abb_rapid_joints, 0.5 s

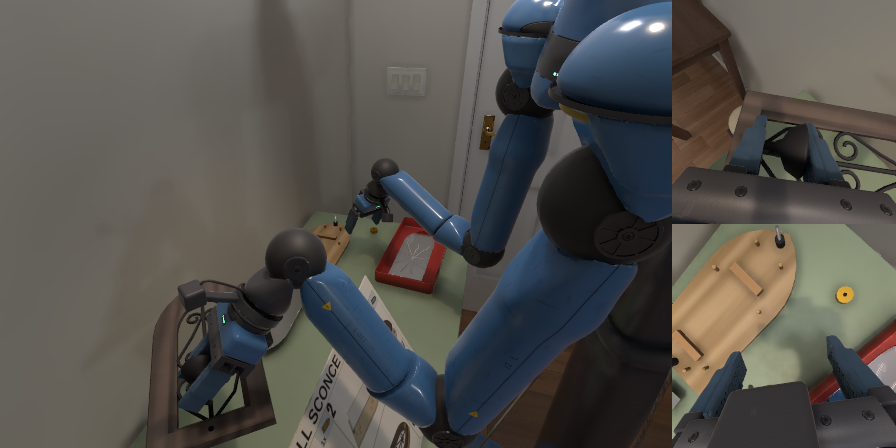R joints 34 -1 116 -1 -91 9, 432 -454 111, 32 -24 -92, -68 -74 -5, 94. L joints 0 11 136 -26 -106 -164, 519 309 316, 57 42 -71, 55 -83 -5, 39. Torso joints 735. Base. Camera 240 587 766, 22 -82 -53, -97 -23 -4
T_ROB_R: MoveAbsJ [33.6,-0.7,115.5,-1.1,-91.2,9.3], vmax, fine, tool0;
T_ROB_R: g_MoveTo 94.0;
T_ROB_L: MoveAbsJ [0.0,10.9,135.5,-25.8,-105.8,-164.2], vmax, fine, tool0;
T_ROB_L: g_MoveTo 39.5;
Set_torso [735.1];
Set_base [0.0,0.0,0.0];

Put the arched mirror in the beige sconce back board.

T_ROB_R: MoveAbsJ [16.8,2.1,110.5,-0.3,-81.3,-11.6], vmax, fine, tool0;
T_ROB_L: MoveAbsJ [0.1,10.9,135.7,-25.4,-105.9,-163.9], vmax, fine, tool0;
T_ROB_L: g_MoveTo 29.6;
Set_base [0.0,0.1,0.0];
